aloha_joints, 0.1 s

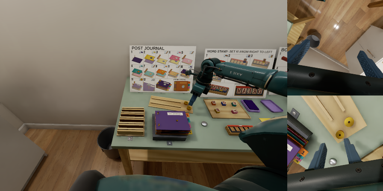R joints 66 74 -77 85 -87 78 -21, 441 -451 81, 0 14 -99, 52 -85 -12, 40. L joints 0 125 27 112 -48 98 -147, 321 329 415, 0 0 -100, 0 100 0, 110. Torso joints 407. Base. Head -22 42. Camera 107 -31 542, 69 -28 -67, -37 -93 0
[0.006, 2.174, 0.475, 1.949, -0.830, 1.717, -2.557, 1.00, 1.160, 1.285, -1.351, 1.491, -1.526, 1.364, -0.373, 0.36, 0.407, 0.000, 0.000, 0.000, -0.383, 0.732]

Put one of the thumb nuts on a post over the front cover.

[0.007, 2.173, 0.475, 1.949, -0.830, 1.717, -2.557, 1.00, 1.176, 1.244, -1.375, 1.499, -1.669, 1.375, -0.376, 0.36, 0.407, 0.000, 0.000, 0.000, -0.383, 0.732]
